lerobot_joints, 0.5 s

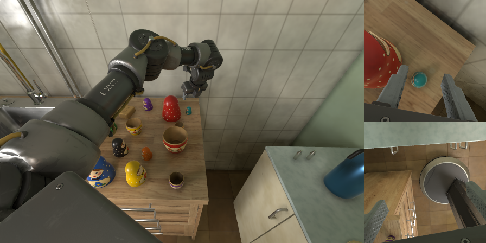R joints 146 38 -109 135 -70 43 -123, 356 -241 301, 0 0 -100, -78 -63 0, 110. L joints 102 17 -121 55 -76 -5 3, 723 359 110, 29 41 -87, 82 -58 0, 47. Torso joints 771. Base. Head 31 43. Camera 122 42 562, 63 38 -68, 51 -86 0
{"right_j1.pos": 146.5, "right_j2.pos": 38.5, "right_j3.pos": -109.4, "right_j4.pos": 135.0, "right_j5.pos": -70.4, "right_j6.pos": 42.5, "right_j7.pos": -122.6, "right_grip.pos": 100, "left_j1.pos": 101.9, "left_j2.pos": 16.6, "left_j3.pos": -120.7, "left_j4.pos": 54.8, "left_j5.pos": -75.6, "left_j6.pos": -5.2, "left_j7.pos": 3.2, "left_grip.pos": 43, "t1.pos": 770.8, "forward.pos": 0.0, "left.pos": 0.0, "turn_left.pos": 0.0, "pan.pos": 30.9, "tilt.pos": 42.9}

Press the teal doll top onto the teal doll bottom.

{"right_j1.pos": 146.5, "right_j2.pos": 38.5, "right_j3.pos": -109.4, "right_j4.pos": 135.0, "right_j5.pos": -70.4, "right_j6.pos": 42.5, "right_j7.pos": -122.6, "right_grip.pos": 100, "left_j1.pos": 98.3, "left_j2.pos": 16.2, "left_j3.pos": -121.0, "left_j4.pos": 53.6, "left_j5.pos": -72.9, "left_j6.pos": -6.9, "left_j7.pos": 3.8, "left_grip.pos": 43, "t1.pos": 770.8, "forward.pos": 0.0, "left.pos": 0.0, "turn_left.pos": 0.0, "pan.pos": 30.9, "tilt.pos": 42.9}
